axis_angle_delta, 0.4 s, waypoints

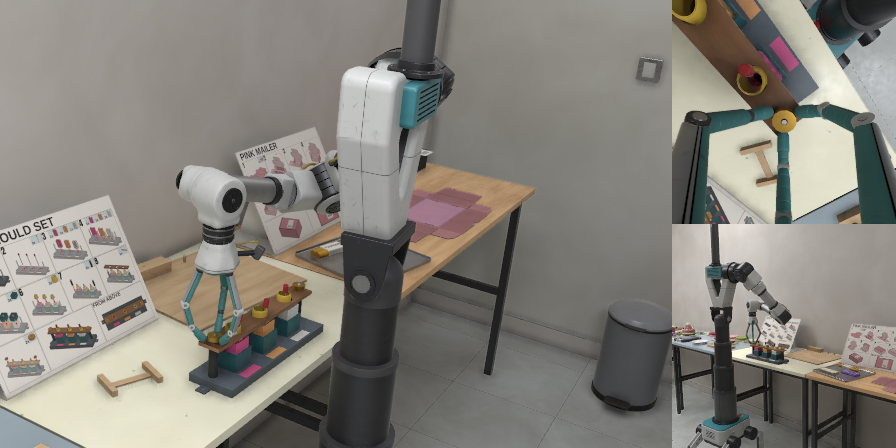R 315 -8 911, 0 -1 -100, -24 97 -1, 30, tips 0 -21 199, 19 11 199, -19 10 200. Base. Camera -386 1265 1705, 32 -88 -35, -92 -38 9

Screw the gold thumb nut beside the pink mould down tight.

position: 0.0 -0.1 0.0; rotation: 0.00 0.00 1.00 52.5; gripper: 3.7; thumb: 0.0 -0.4 0.0; index: 0.2 0.2 0.0; middle: -0.3 0.2 0.0
